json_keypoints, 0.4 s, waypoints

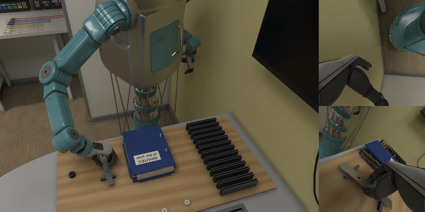R 205 -474 780, 0 0 -100, 50 86 0, 16, tips 15 30 124, 23 61 125, 5 62 125. L 15 318 785, -80 14 -59, -60 -29 75, 96, tips 15 12 123, 21 -106 124, 4 -106 125. Base. Camera 728 -795 1592, -47 59 -66, 77 63 2
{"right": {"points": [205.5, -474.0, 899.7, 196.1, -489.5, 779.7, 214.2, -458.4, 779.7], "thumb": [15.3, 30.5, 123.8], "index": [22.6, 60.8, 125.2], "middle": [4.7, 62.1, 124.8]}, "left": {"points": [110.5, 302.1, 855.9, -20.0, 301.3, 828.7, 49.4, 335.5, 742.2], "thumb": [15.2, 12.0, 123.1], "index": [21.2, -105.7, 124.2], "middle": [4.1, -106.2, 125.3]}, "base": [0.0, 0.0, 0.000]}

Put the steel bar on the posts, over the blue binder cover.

{"right": {"points": [207.5, -471.8, 909.9, 201.9, -481.1, 789.9, 212.7, -462.5, 789.9], "thumb": [19.2, 61.3, 110.5], "index": [20.2, 40.7, 116.7], "middle": [4.5, 51.3, 120.9]}, "left": {"points": [110.3, 302.1, 856.1, -20.1, 301.3, 828.6, 49.4, 335.5, 742.3]}}
